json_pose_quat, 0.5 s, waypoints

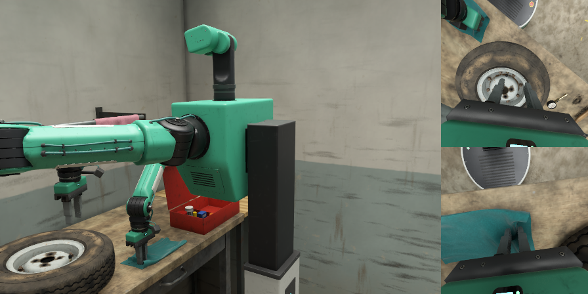R 362 116 15, 0 0 -100, -7 100 0, 15. L 409 348 255, 1 0 -100, -43 90 -1, 44. Base. Camera -548 971 656, 53 -83 -17, -84 -54 -2
{"right": {"position": [0.362, 0.116, 0.015], "rotation": [0.000, -0.037, 0.999, 0.000], "gripper": 0.015}, "left": {"position": [0.409, 0.348, 0.255], "rotation": [0.002, -0.220, 0.976, -0.002], "gripper": 0.044}, "base": [0.000, 0.000, 0.000]}

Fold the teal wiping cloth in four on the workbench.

{"right": {"position": [0.361, 0.128, 0.015], "rotation": [-0.001, -0.037, 0.999, -0.001], "gripper": 0.044}, "left": {"position": [0.409, 0.349, 0.255]}}
